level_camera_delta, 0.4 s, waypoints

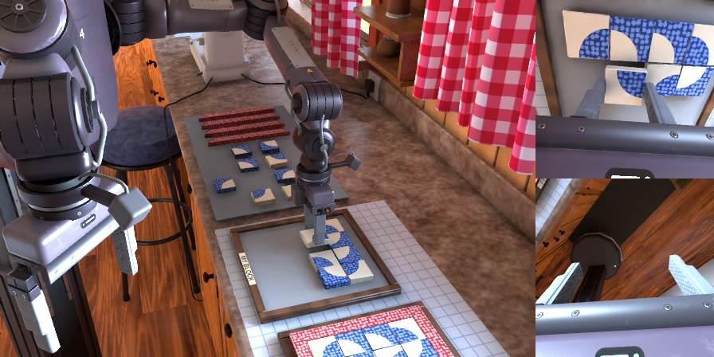R -192 402 417, 0 100 0, -44 0 -90, 110. L 84 704 918, 2 100 -9, 26 -10 -96, 49. Base. Camera 762, -1 53 85, 100 2 0

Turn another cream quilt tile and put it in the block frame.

R500500500500500500500 L503517499500500500494 B500500500
